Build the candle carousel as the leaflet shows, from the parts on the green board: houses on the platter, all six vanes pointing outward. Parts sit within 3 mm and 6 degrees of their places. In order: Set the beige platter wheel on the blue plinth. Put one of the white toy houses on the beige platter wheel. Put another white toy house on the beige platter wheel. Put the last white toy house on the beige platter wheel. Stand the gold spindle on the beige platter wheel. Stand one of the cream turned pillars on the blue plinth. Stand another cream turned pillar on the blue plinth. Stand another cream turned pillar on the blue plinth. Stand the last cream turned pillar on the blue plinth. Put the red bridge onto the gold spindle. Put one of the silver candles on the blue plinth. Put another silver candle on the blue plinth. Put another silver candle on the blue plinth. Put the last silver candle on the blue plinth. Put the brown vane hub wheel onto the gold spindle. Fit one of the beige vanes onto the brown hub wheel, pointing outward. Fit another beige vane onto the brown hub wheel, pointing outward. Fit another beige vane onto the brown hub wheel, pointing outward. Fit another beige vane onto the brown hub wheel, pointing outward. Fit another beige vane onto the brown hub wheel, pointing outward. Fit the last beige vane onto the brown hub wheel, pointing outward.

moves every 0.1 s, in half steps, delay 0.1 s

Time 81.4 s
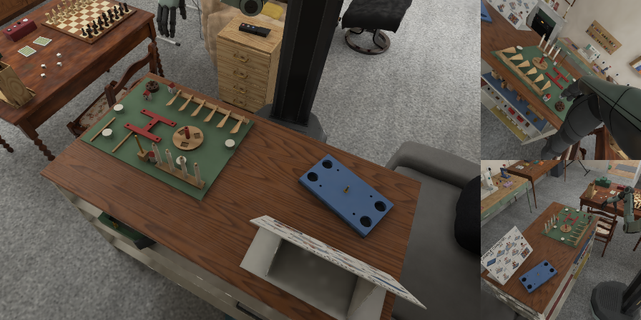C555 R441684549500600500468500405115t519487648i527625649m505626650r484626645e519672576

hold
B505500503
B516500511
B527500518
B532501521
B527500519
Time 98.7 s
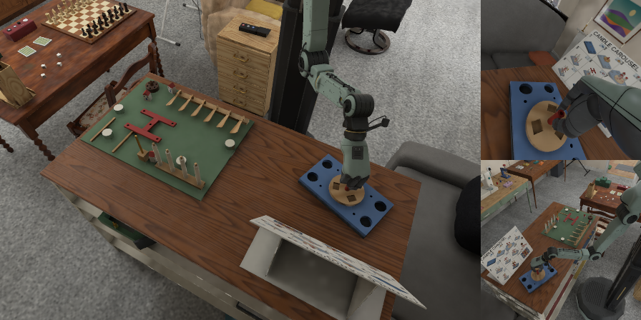C555 R599719379503600497496497400005t519539648i521572650m508554576r487551568e577687492

Rt501499500i500501500
Ri500501500
Rt500495500i499506500m500500501r500500501
Rt500494500i499506500m500501504r500498506
Rt500496500m500498508r500499506
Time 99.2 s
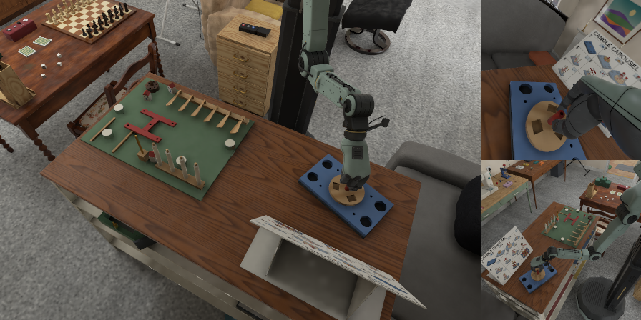C555 R599719379503600497496497400011t519535649i521576650m508554577r487551568e577687492

Rm500496507r500499507
Rm500499507r500499506
Rm500500506r500499505
Rm500502504r500499503
Rm500500503
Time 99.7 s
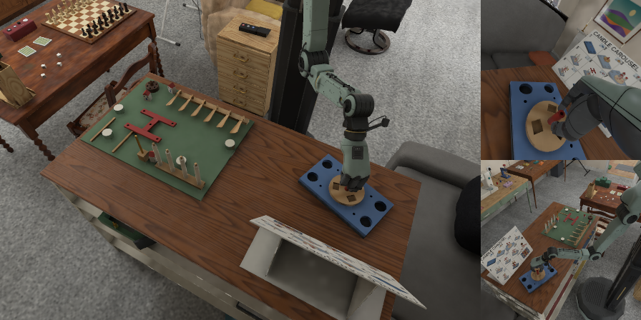C555 R599719379503600497496497400014t519533649i520579650m508552588r487549578e577687492

Rr500500501
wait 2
R500484500
R498468502
R492458506500502500500
R482458514t500499500i500501500
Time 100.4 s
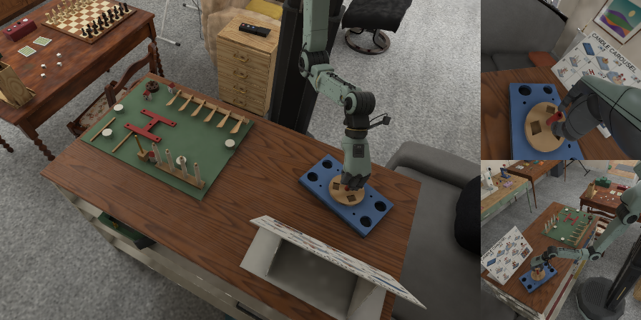C555 R599715379503600496496497400014t519533649i520579650m508552589r487549580e577687492

R462460532500506500500t500495500i499505500
R442466549500514500500
R427472559502522500500
R419476565504530500500t500499500
R417480567504534500500
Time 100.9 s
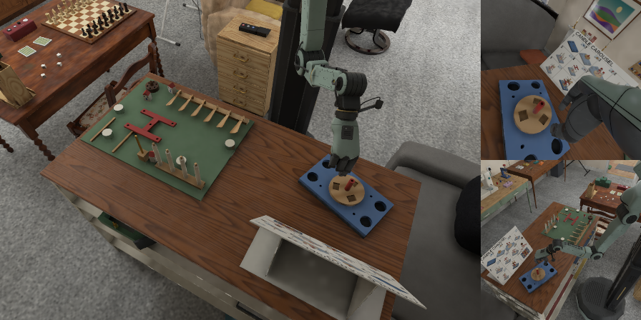C555 R587705389502600496485496401021t519528649i520584650m508552590r487549580e574689498

R415482567504536502500
R413484567504536502500
R415486567504536500500
R413488567504538500500
R413490565506538500500
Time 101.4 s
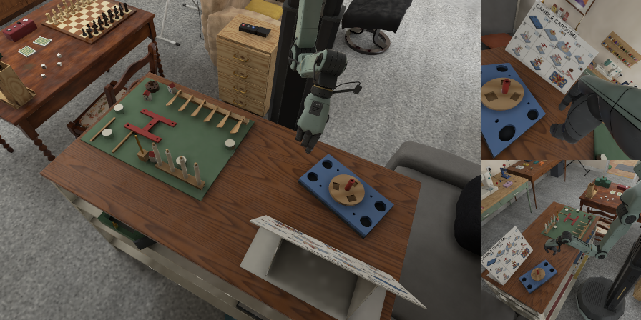C555 R563700408502600497454498411021t519528649i520584650m508552590r487549580e569693509

R413492567506536500500
R413492567504536500500
R413494567504536500500
R413496567504536502500
R413498567504538502500
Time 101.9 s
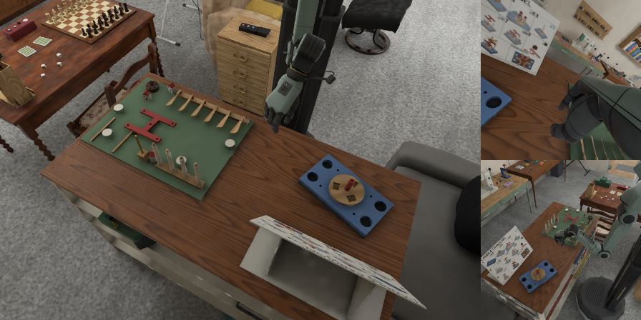C555 R540698426503600499427502432021t519528649i520584650m508552590r487549580e566694517

R411498567504538500500
R411500567504536500500
R411502567504536500500
R413504565502536500500
R411504565502538500500
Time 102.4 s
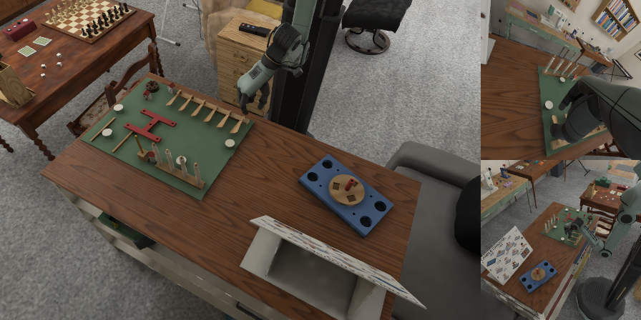C555 R516697444504600500408504461021t519528649i520584650m508552590r487549580e564695521

R411506567502538500500
R411506567504536500500
R411508567504536500500
R411510567502538500500
R411512567502538500500
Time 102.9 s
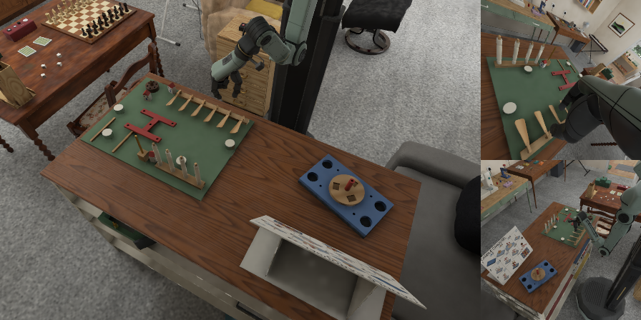C555 R492699462506600499400506494021t519528649i520584650m508552590r487549580e560694521

R411514565502538500500
R411516565502538500500
R411516567502538500500
R413518567502538500500
R413520567502538500500
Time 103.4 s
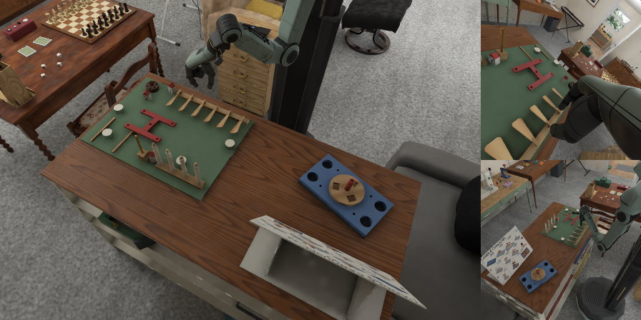C555 R468703480508600497405509529021t519528649i520584650m508552590r487549580e550693519

R413524565500538500500
R413528565500536500500
R417532565502534500500
R421536563502532500500
R431540555500524502500
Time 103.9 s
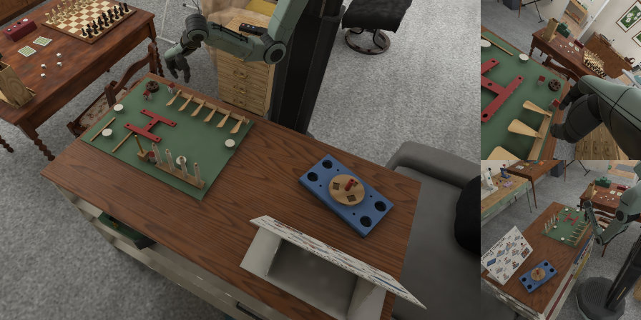C555 R445710498509599494420511559021t519528649i520584650m508552590r487549580e536689518

R446544543500516502500
R466540526
R484532512
R496518504
R500506500
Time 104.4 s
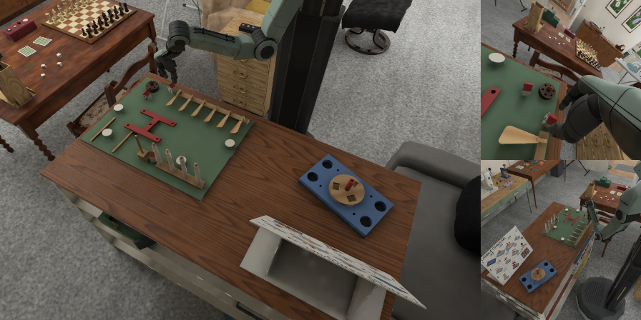C555 R432720508509599492429512569021t519528649i520584650m508552590r487549580e530687519

hold
hold
R500512500
R502526498
R502538498
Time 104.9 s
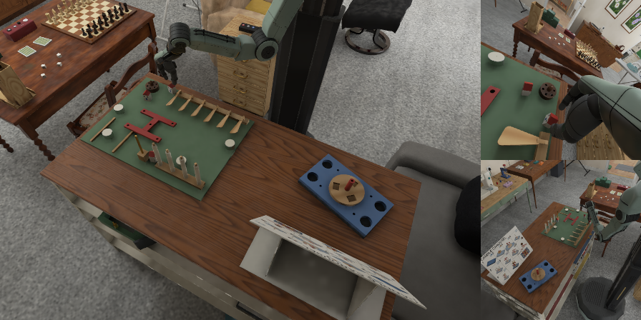C555 R432722508508599493429511569021t519528649i520584650m508552590r487549580e531687520

R500540500
R500532500
R500518500
R500508500
hold
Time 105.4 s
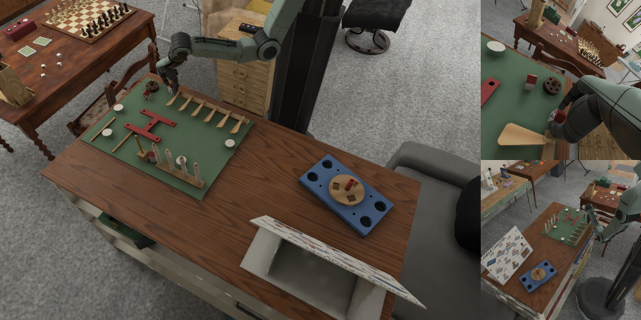C555 R432731508508599493428511569021t519528649i520584650m508552590r487549580e533688520

hold
Rt500502500i500497500
Rt500505500i501493500
hold
Rt500504500i501493500
Rt500504500i501493500
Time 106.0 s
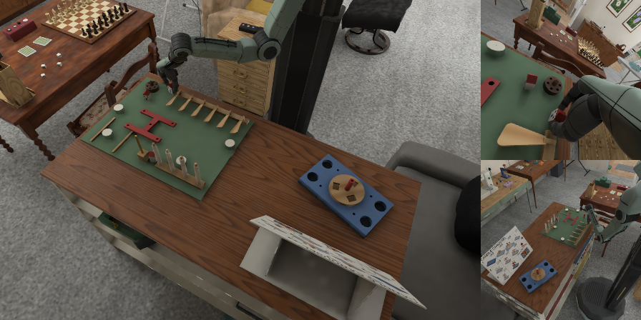C555 R432731508508599493428511569015t519532649i520579650m508552590r487549580e533688520

Rt500501500i500497499
Rt501505499i501494498m500500498r500500498
Rt501508498i501493497m500499496r500500496
hold
Rt501509498i501492498m500500496r500500496
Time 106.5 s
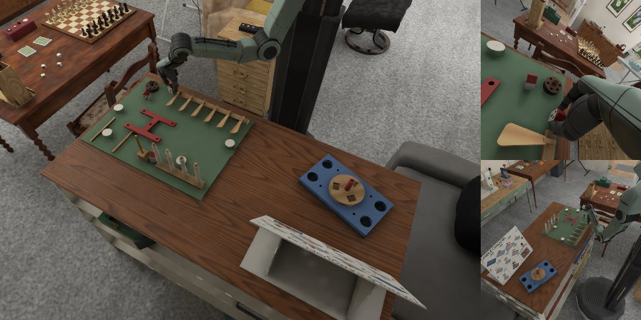C555 R432731508508599493428511569013t519532649i521576650m508552589r487549579e533688520

Rm500500496r500500497
Rm500500496r500500497
Ri501491498m500500496r500501497
R500498500
R502484500t500508498m500500496r500501497
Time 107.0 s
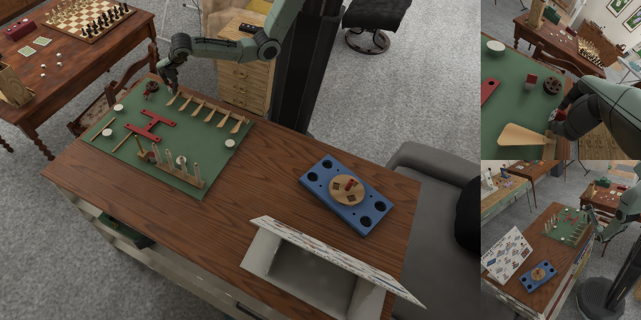C555 R432731508508599493428511569011t520533649i521576650m509552581r487549572e533688520

R504464496500498500500
R512446484500496500500m500501497r500501497
R526436472500492500500
R544440456500486500500
R563450445500478500500m500502499r500501499
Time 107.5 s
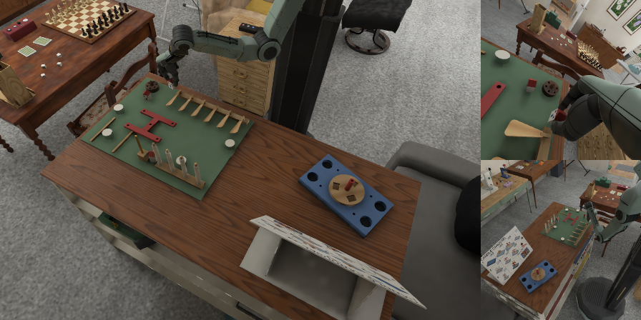C555 R435720504507599493426510567012t519533648i521576650m509553577r487551568e533688519

R575462437500474498500
R581474433500472498500
R581482433500470498500
R583488433500468498500
R583492433500468498500
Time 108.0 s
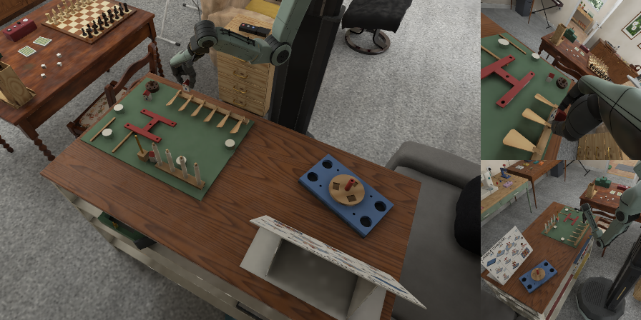C555 R455710488508600495412509547013t519533648i521576650m509554576r487552567e545692518

R583494433500468498500
R585496433498466498500
R585498433498466496500
R585498431498466496500
R583500431500466498500
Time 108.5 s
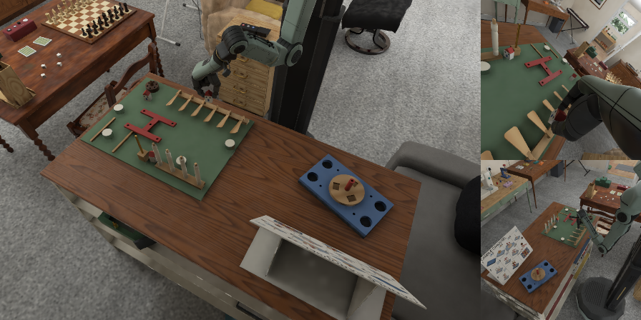C555 R478709470509600498402510518013t519533648i521576650m509554576r487552567e556694520

R585502433500466498500
R585502433498466498500
R585502431498464498500
R585504433500464498500
R585504433500466498500
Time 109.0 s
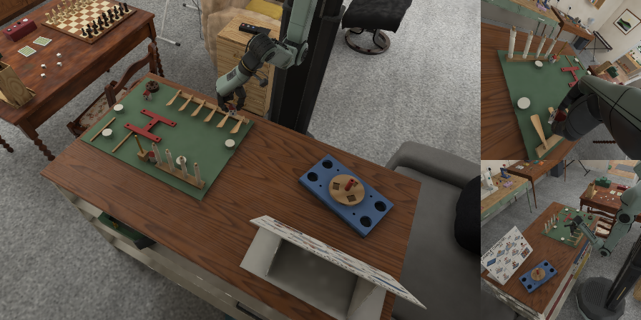C555 R501708451509600502401510486013t519533648i521576650m509554576r487552567e562695521

R583504431498466498500
R583504431498464496500
R585506431498464496500
R585506431498466498500
R585506431500466498500
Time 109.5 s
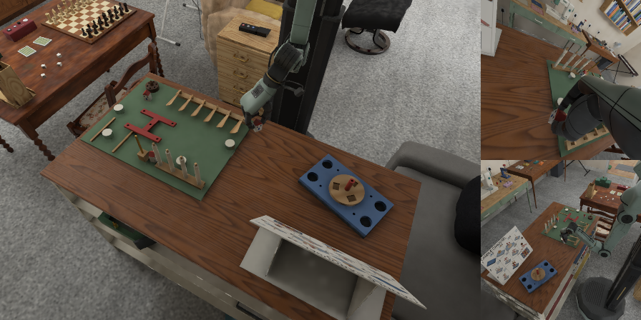C555 R524710433509599505411510455013t519533648i521576650m509554576r487552567e565694518

R585506431500466498500
R585506431498466498500
R585508431498466498500
R585508433498468498500
R585508433498468498500
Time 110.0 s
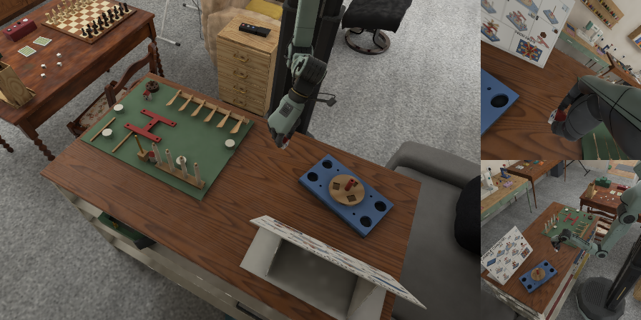C555 R548711415507599508429511430013t519533648i521576650m509554576r487552567e567693510

R585508431498468498500
R585510431498468498500
R585510433498470498500
R583512433498474498500
R579512435498476498500
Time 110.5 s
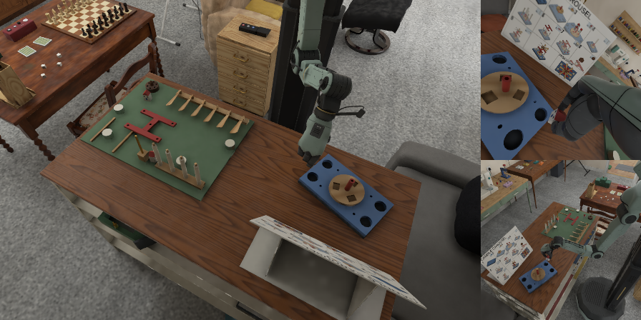C555 R571714397505599510453511412013t519533648i521576650m509554576r487552567e571689498

R571512443498482498500
R560512453498490500500
R544516464
R530518474498498498500
R514518486
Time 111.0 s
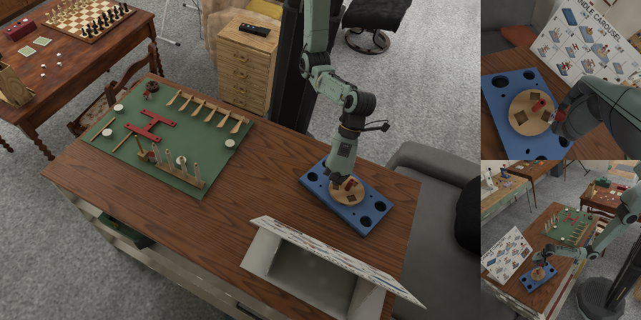C555 R588717383503599511465511407013t519533648i521576650m509554576r487552567e577684487

R504516496
R500510500
hold
hold
hold
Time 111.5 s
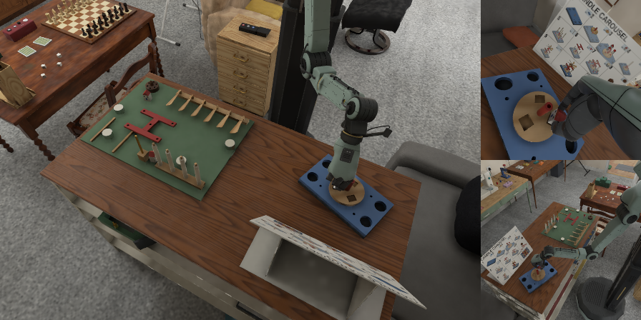C555 R590721381504599510466511407013t519533648i521576650m509554576r487552567e578684486

R500504502496498502500
R500506504494498502500
hold
hold
Rt501507499
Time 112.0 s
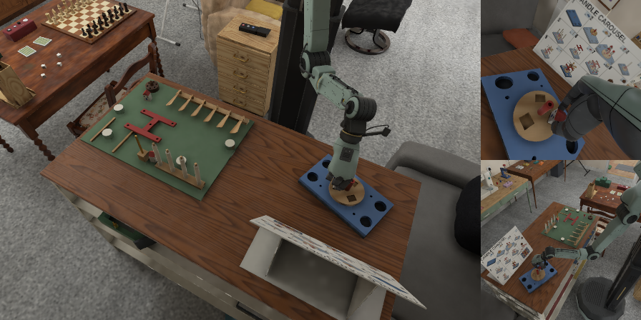C555 R590721382503600507466508406013t519533648i521576650m509554576r487552567e577685489

hold
hold
hold
R500500500t501508498i501492498
R500502500
R500504500
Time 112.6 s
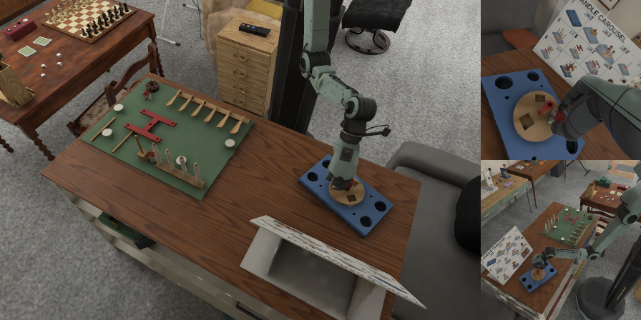C555 R590721382503600507466508406013t519533649i521576650m509554576r487552567e578685488

R500508500
R500510500
R500510500
R500508500
hold
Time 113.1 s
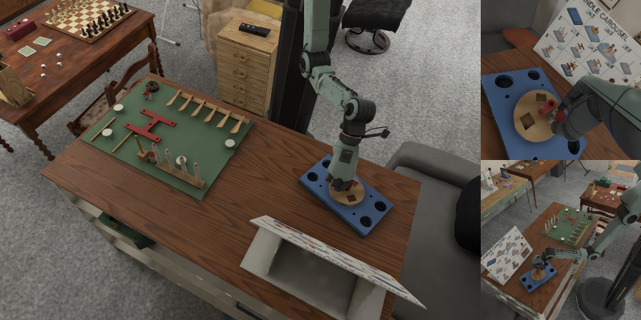C555 R590724382503600508466508406013t519533648i521576650m509554576r487552567e577685489

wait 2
Rt501504499i501496499
Rt500499500i500499500
Ri500501500
hold
Rt500499500i500501500
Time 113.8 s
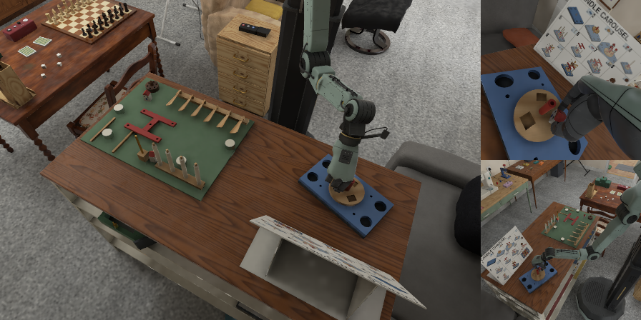C555 R590724382503600507466508406015t519532649i521577651m509554576r487552567e577685489

Ri500501500
Rt500495500i499505500m500500501r500500501
Rt500495500i499507499m500501504r500498505
Rt500497500i499505499m500498508r500497508
Ri500502500m499500507r500497508
